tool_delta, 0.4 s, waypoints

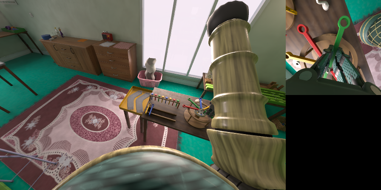R 567 699 452, 0 100 1, -91 0 -42, 11. Base. Head -8 46. Camera 871, 0 72 69, 100 0 0

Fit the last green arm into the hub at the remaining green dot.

R499501503500500500489 B500500500 E501500
